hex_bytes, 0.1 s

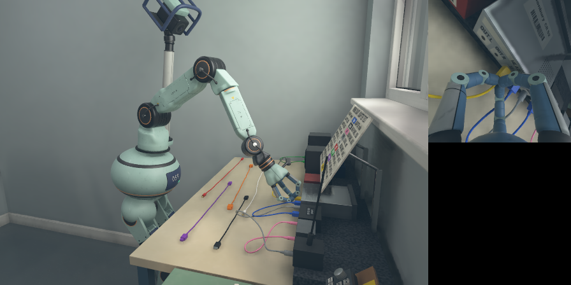R 290 442 1019, 61 76 -22, -2 -26 -97, 1, tips 0 -10 133, 5 3 130, -9 5 132. Base. Camera 487, -1 21 98, 100 3 0

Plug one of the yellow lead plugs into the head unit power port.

818805811800800800FFF800800800800800800800800800800800800
